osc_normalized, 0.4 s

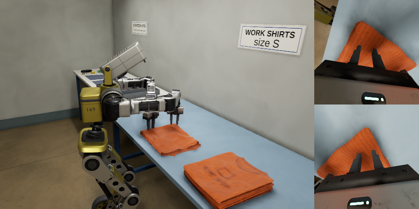R 474 73 58, 0 0 -100, 99 -16 0, 30. L 297 28 57, 0 -1 -100, 79 61 0, 33. Base. Camera 10 -1324 724, 22 91 -34, 97 -23 2

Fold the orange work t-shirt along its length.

[-0.069, 0.175, 0.001, -0.001, 0.000, 0.397, 0.45, 0.003, 0.195, 0.001, 0.006, 0.009, -0.396, 0.40, 0.000, 0.000, 0.000]
